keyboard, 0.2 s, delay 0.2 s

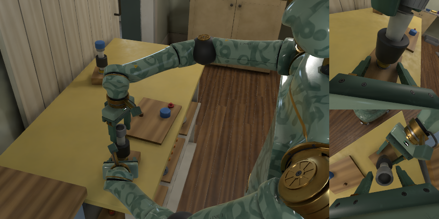R -134 719 828, -1 100 0, -52 0 -86, 64. L -134 840 813, -6 48 87, 100 0 7, 72. Base. Camera 894, 1 60 80, 100 -2 0

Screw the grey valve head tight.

R> r1 x27
